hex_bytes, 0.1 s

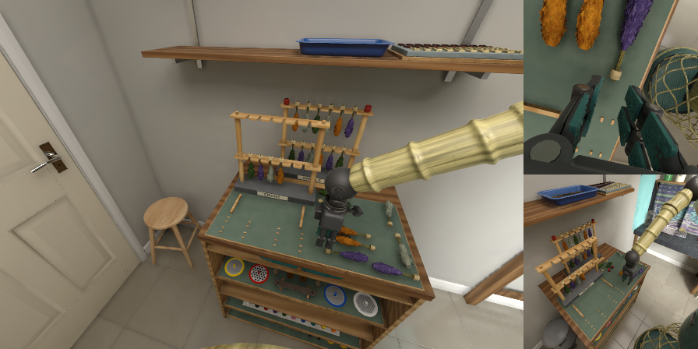R 207 565 408, 0 100 0, -28 0 -96, 32. Camera 647, 0 60 80, 100 0 0

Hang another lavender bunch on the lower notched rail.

7FD80288880580D808B6D
